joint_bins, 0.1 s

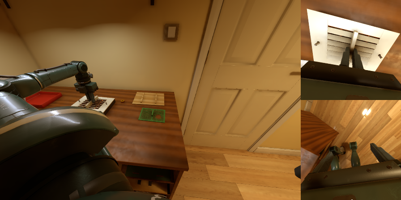R joints 111 45 -89 114 -70 98 -110, 384 -162 167, 0 0 -100, 0 -100 0, 110. L joints 78 112 -80 81 94 -89 5, 202 696 54, 0 0 -100, 59 -81 0, 10. Torso joints 246. Base. Head 45 34. Camera 92 63 413, 59 58 -56, 71 -71 0

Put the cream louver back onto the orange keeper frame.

128 128 128 128 128 128 128 255 128 128 127 128 128 129 128 50 128 128 128 128 128 128
